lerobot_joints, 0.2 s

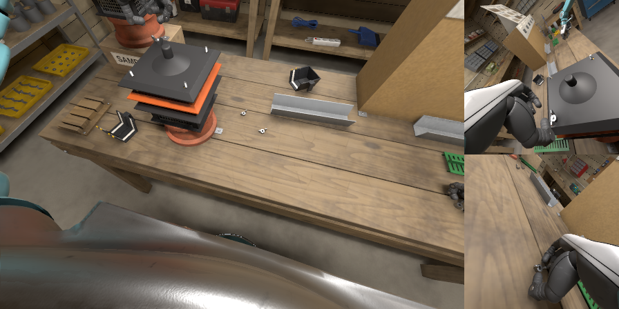R joints 90 80 -116 63 155 -46 -91, 449 -569 2, 0 0 -100, 79 62 0, 14, tips 17 26 107, 17 67 108, 6 44 74. L joints 91 53 -50 73 101 -91 -43, 575 334 281, 0 0 -100, -43 90 0, 15, tips 17 -26 106, 17 -68 107, 6 -44 74. Torso joints 218. Base. Camera 168 18 512, 45 13 -88, 27 -96 0
{"right_j1.pos": 90.0, "right_j2.pos": 79.8, "right_j3.pos": -116.4, "right_j4.pos": 62.8, "right_j5.pos": 154.6, "right_j6.pos": -45.6, "right_j7.pos": -91.0, "right_grip.pos": 15, "right_thumb_x.pos": 16.9, "right_thumb_y.pos": 26.1, "right_thumb_z.pos": 106.9, "right_index_x.pos": 17.3, "right_index_y.pos": 67.4, "right_index_z.pos": 107.8, "right_middle_x.pos": 6.1, "right_middle_y.pos": 43.5, "right_middle_z.pos": 73.9, "left_j1.pos": 91.0, "left_j2.pos": 53.2, "left_j3.pos": -50.3, "left_j4.pos": 73.4, "left_j5.pos": 101.1, "left_j6.pos": -91.2, "left_j7.pos": -43.4, "left_grip.pos": 15, "left_thumb_x.pos": 17.0, "left_thumb_y.pos": -25.9, "left_thumb_z.pos": 106.2, "left_index_x.pos": 17.5, "left_index_y.pos": -68.0, "left_index_z.pos": 107.3, "left_middle_x.pos": 6.5, "left_middle_y.pos": -43.6, "left_middle_z.pos": 74.3, "t1.pos": 218.5, "forward.pos": 0.0, "left.pos": 0.0, "turn_left.pos": 0.0}

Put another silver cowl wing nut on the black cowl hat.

{"right_j1.pos": 85.7, "right_j2.pos": 79.0, "right_j3.pos": -112.9, "right_j4.pos": 61.5, "right_j5.pos": 155.2, "right_j6.pos": -45.5, "right_j7.pos": -92.0, "right_grip.pos": 15, "right_thumb_x.pos": 17.0, "right_thumb_y.pos": 26.0, "right_thumb_z.pos": 106.9, "right_index_x.pos": 16.6, "right_index_y.pos": 67.2, "right_index_z.pos": 107.9, "right_middle_x.pos": 6.1, "right_middle_y.pos": 43.5, "right_middle_z.pos": 74.0, "left_j1.pos": 90.9, "left_j2.pos": 53.1, "left_j3.pos": -50.4, "left_j4.pos": 73.2, "left_j5.pos": 101.0, "left_j6.pos": -91.1, "left_j7.pos": -43.5, "left_grip.pos": 15, "left_thumb_x.pos": 17.3, "left_thumb_y.pos": -26.0, "left_thumb_z.pos": 105.9, "left_index_x.pos": 17.5, "left_index_y.pos": -68.0, "left_index_z.pos": 107.3, "left_middle_x.pos": 6.5, "left_middle_y.pos": -43.6, "left_middle_z.pos": 74.4, "t1.pos": 219.3, "forward.pos": 0.0, "left.pos": 0.1, "turn_left.pos": 0.0}
